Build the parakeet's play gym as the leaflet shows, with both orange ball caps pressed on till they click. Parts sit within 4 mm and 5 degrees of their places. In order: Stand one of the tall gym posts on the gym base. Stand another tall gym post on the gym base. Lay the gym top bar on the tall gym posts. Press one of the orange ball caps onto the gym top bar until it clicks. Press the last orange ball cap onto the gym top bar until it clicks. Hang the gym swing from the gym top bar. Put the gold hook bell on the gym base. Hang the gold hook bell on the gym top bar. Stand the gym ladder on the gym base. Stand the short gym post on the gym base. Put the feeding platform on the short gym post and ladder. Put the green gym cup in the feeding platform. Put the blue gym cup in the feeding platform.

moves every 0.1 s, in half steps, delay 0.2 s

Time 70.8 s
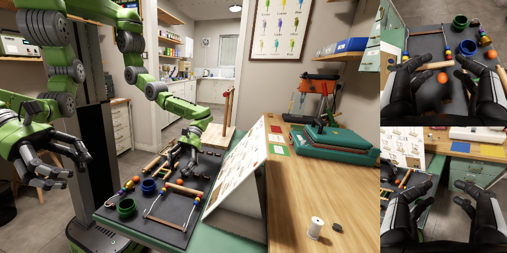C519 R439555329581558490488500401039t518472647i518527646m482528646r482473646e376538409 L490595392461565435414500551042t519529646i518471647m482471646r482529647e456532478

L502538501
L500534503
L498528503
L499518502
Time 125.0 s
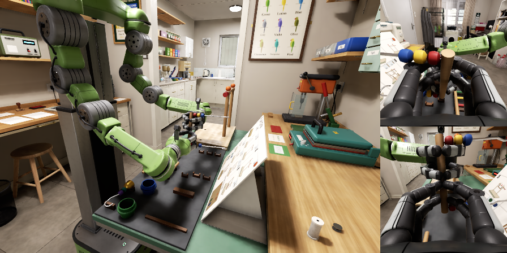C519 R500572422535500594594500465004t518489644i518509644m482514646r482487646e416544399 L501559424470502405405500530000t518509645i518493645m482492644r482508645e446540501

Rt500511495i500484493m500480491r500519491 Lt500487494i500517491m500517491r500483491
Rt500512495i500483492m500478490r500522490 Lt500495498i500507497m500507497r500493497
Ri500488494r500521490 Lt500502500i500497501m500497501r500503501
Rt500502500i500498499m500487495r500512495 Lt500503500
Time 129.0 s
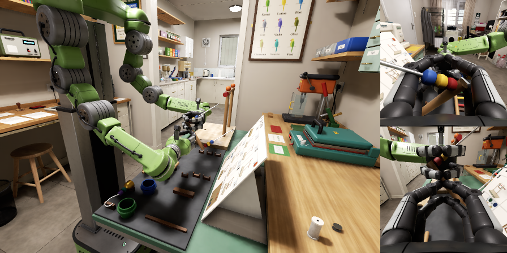C519 R500572422535500594594500465000t518493646i518506646m482506647r482494647e416544399 L501559424470502405405500530000t518507644i518495644m482494643r482506643e446540501

Rm500496498 Lt500503501i500497502m500497502r500503502
Lm500497501
Rr500504498
Lt500496498i500506497m500505497r500495497
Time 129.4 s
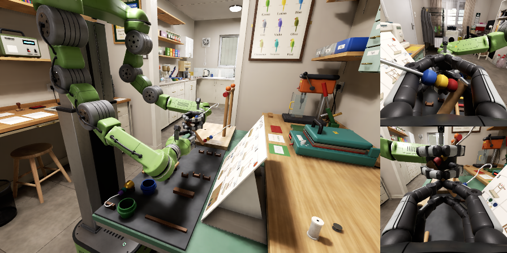C519 R500572422535500594594500465000t518493646i518506646m482506646r482494646e416544399 L501559424470502405405500530000t518509645i518494645m482493644r482508644e446540501

Lt500490495i500514492m500514493r500486493
Lt500487494i500518490m500517491r500483491
Lt500494497i500509495m500509496r500491496
Lt500501501i500499501m500498501r500501501
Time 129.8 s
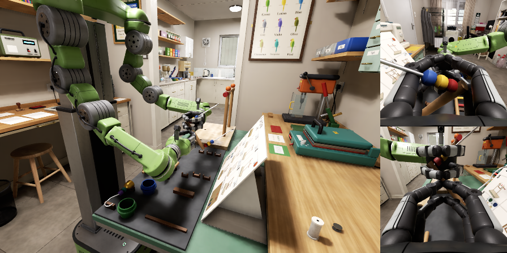C519 R500572422535500594594500465000t518493646i518506646m482506646r482493646e416544399 L501559424470502405405500530000t518507644i518496643m482495643r482506643e446540501

Rm500497498 Lt500503502i500497502m500496502r500503502
Lt500502501
Rr500503498 Lt500500499i500501500m500501500r500499500
Lt500493497i500510495m500510496r500490495
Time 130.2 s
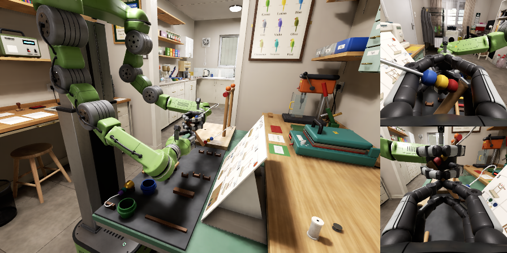C519 R500572422535500594594500465000t518493646i518506646m482506646r482494646e416544399 L501559424470502405405500530000t518509645i518493645m482492644r482508645e446540501

Lt500487494i500518490m500518491r500482490
Lt500489496i500515492m500514493r500485493
Lt500498499i500504498m500503498r500496498
Lt500503501i500498501m500497501r500503501
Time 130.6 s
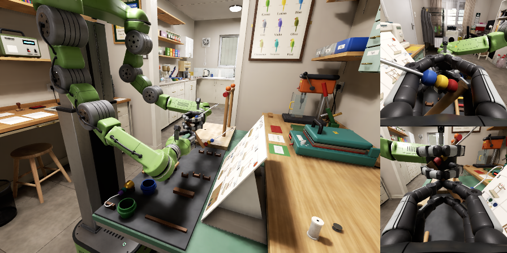C519 R500572422535500594594500465000t518493646i518506646m482506646r482493646e416544399 L501559424470502405405500530000t518506644i518495644m482495643r482506644e446540501

Lt500503501i500498501m500497501
hold
Lt500496498i500506497m500505498r500495498
Lt500490495i500514492m500514493r500486493
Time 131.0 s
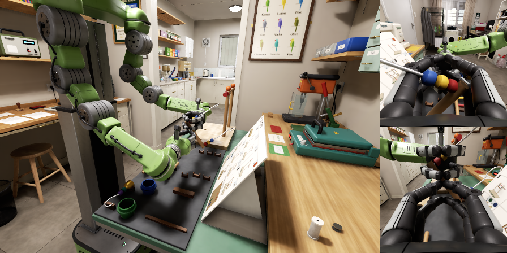C519 R500572422535500594594500465000t518493646i518506646m482506646r482493646e416544399 L501559424470502405405500530000t518509645i518493645m482492644r482509644e446540501

Lt500487494i500517490m500517491r500482491
Lt500494497i500509496m500509496r500491496
Lt500501501i500499501m500498501r500501501
Lt500503501i500497501m500497501r500503501
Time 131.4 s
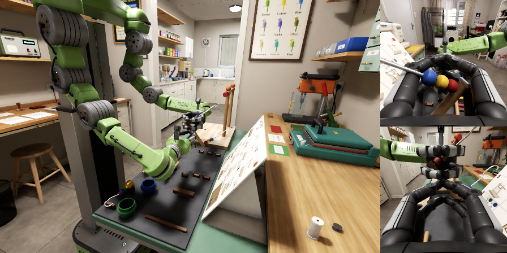C519 R500572422535500594594500465000t518493646i518506646m482506646r482493646e416544399 L501559424470502405405500530000t518506644i518496643m482495643r482506643e446540501

Li500498501m500497501
hold
Lt500495498i500507497m500506497r500493497
Lt500489495i500515492m500515493r500485493
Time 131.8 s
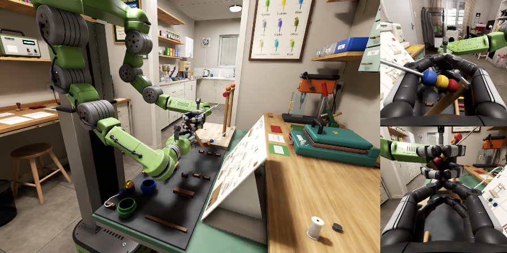C519 R500572422535500594594500465000t518493646i518506646m482506646r482493646e416544399 L501559424470502405405500530000t518509645i518493645m482492644r482509644e446540501

Lt500487494i500517490m500517491r500483491
Lt500494497i500509496m500509496r500491496
Lt500501501i500499501m500498501r500501501
Lt500503501i500497502m500497502r500503502
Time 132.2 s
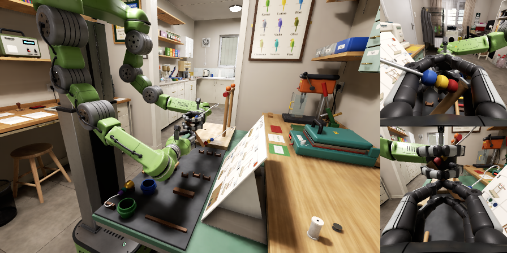C519 R500572422535500594594500465000t518493646i518506646m482506646r482493646e416544399 L501559424470502405405500530000t518506644i518496643m482495643r482506643e446540501

Lm500497501
Lt500500499i500501500m500501500r500499500
Lt500493497i500510495m500510495r500490495
Lt500487494i500518490m500518491r500482491
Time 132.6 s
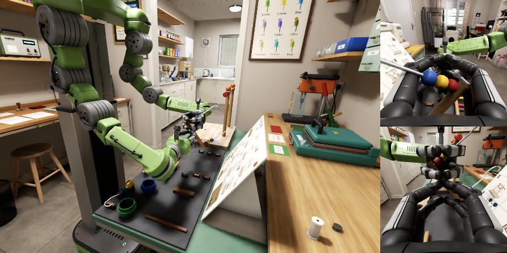C519 R500572422535500594594500465000t518493646i518506646m482506646r482493646e416544399 L501559424470502405405500530000t518509645i518493645m482492645r482508645e446540501

Rr500504499 Lt500489495i500515492m500514492r500485492
Lt500498499i500504498m500504498r500496498
Lt500503501i500498501m500497501r500503501
Li500497501m500497501
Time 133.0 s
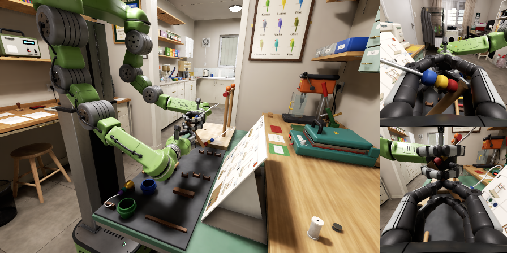C519 R500572422535500594594500465000t518493646i518506646m482506646r482493646e416544399 L501559424470502405405500530000t518506644i518495644m482495643r482506644e446540501

Li500498501
Lt500496499i500506498m500505498r500495498
Lt500490496i500515493m500514494r500486494
Lt500487494i500518490m500517491r500482491
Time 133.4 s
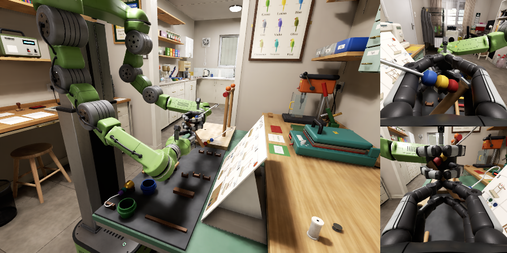C519 R500572422535500594594500465000t518493646i518506646m482507646r482494646e416544399 L501559424470502405405500530000t518509645i518493645m482492644r482508644e446540501

Lt500494497i500509495m500509496r500491496
Lt500501501i500499501m500498501r500501501
Lt500503500i500497501m500497501r500503501
Lt500502500m500497501
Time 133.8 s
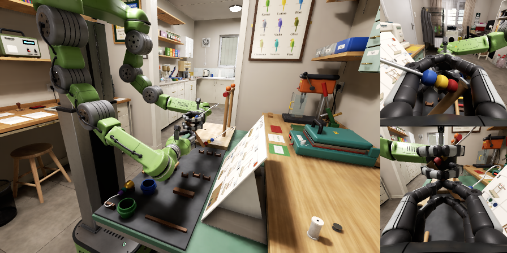C519 R500572422535500594594500465000t518493646i518506646m482507646r482494646e416544399 L501559424470502405405500530000t518507644i518495644m482495643r482506644e446540501

Lt500500499i500501500m500501500r500499500
Lt500493497i500510495m500510495r500490495
Lt500487494i500518490m500518491r500482491
Lt500489496i500515492m500514493r500485493
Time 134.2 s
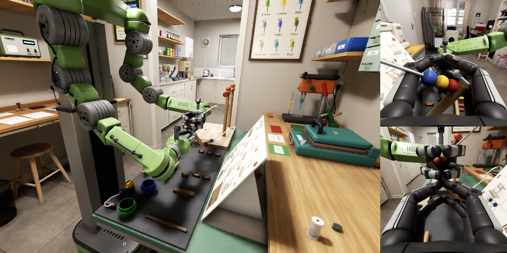C519 R500572422535500594594500465000t518493646i518506646m482507646r482494646e416544399 L501559424470502405405500530000t518508644i518495644m482494644r482507644e446540501

Lt500498500i500504499m500503499r500496499
Lt500503501i500497501m500496501r500503501
hold
Lm500498501
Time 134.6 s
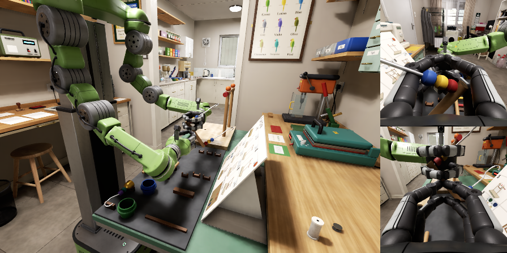C519 R500572422535500594594500465000t518493646i518506646m482507646r482494646e416544399 L501559424470502405405500530000t518507645i518495644m482494644r482507644e446540501

Lt500496498i500506497m500505498r500495497
Lt500490495i500515493m500514493r500486493
Lt500487494i500518491m500518491r500483491
Lt500494498i500509496m500509496r500491497
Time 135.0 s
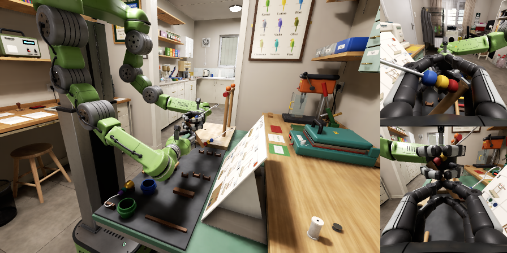C519 R500572422535500594594500465000t518493646i518506646m482507646r482494646e416544399 L501559424470502405405500530000t518507644i518495644m482494643r482506643e446540501

Lt500501501i500499501m500498501r500501501
R502500501498498496500t500500499i500499499m500499499r500500499 Lt500503501i500497502m500497502r500503502
R504502501499496489500t500492500i500509500m500509500r500491500 Lm500497501
R510508503497490480500t500484501i500518501m500518501r500481501 Lt500501500i500499500
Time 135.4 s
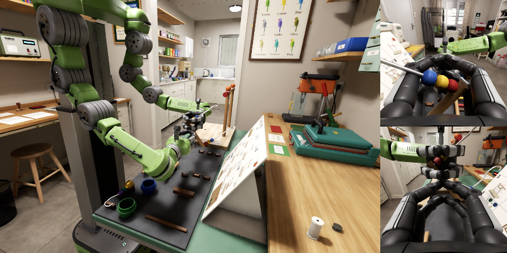C519 R500572422535500594594500465000t518493646i518506646m482507646r482494646e417544399 L501559424470502405405500530000t518508645i518495644m482493644r482507644e446540501

R516512502495486474500t500483501i500519501m500519501r500481501 Lt500494497i500508495m500508496r500492496
R519512502493484470500 Lt500487495i500517491m500517492r500483492
R519514502493484467500t500496500i500506500m500506500 Lt500487494i500517491m500517491r500483491
R520514503493484467500r500499500 Lt500496499i500506498m500506498r500494498
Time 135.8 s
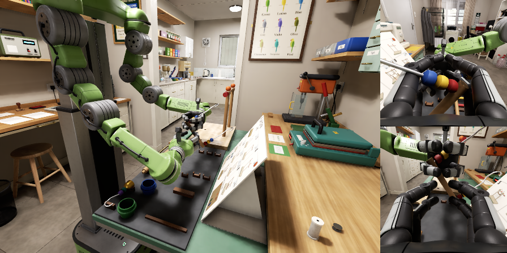C519 R503574422527498596595484473030t518476647i518522647m482523646r482477647e426541395 L501559424470502405405500530000t518508644i518495644m482494643r482507644e446540501

R520512503493484467500 Lt500503501i500498502m500497502r500503502
R519512502492486468500m500499500 Li500498501m500496502r500503501
R514508501492488474500
R506502502494492485500i500499500r500501500e557454478 Lt500496498i500505497m500505497r500494497
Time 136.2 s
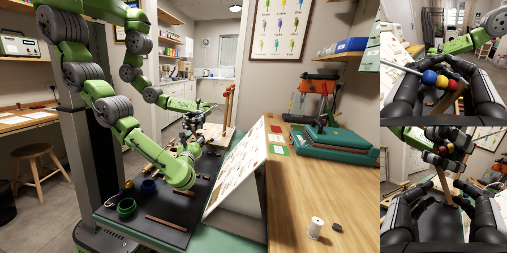C519 R507577423515496599591461485035t518474647i518526647m482526647r482474647e442534388 L501559424470502405405500530000t518508645i518494645m482493644r482508645e446540501

Rm500499500 Lt500489495i500514493m500514493r500486493
Lt500487494i500517491m500518491r500482491
R497496500498500499500 Lt500494497i500509496m500509496r500491496
Lt500501501i500499501m500498501r500501501
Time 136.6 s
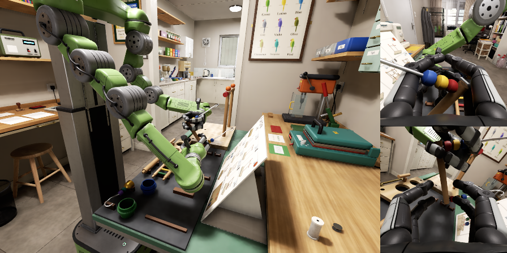C519 R508578423510498599587452490035t518474647i518525647m482525646r482475647e450528386 L501559424470502405405500530000t518507644i518495644m482495643r482506643e446540501

Lt500503501i500497501m500497501r500503501
Lm500497501
Li500499500
Lt500494497i500509496m500508496r500492496
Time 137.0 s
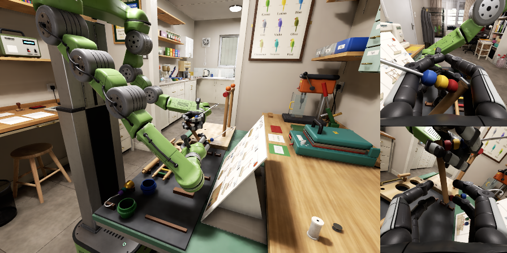C519 R508578423510498599587452490034t518474647i518525647m482525646r482475647e449528386 L501559424470502405405500530000t518509645i518493645m482492644r482508644e446540501

Lt500488494i500517492m500517492r500483492
Lt500487494i500517491m500517491r500483492
Lt500496499i500506498m500506498r500494498
Lt500502501i500497502m500497502r500503502
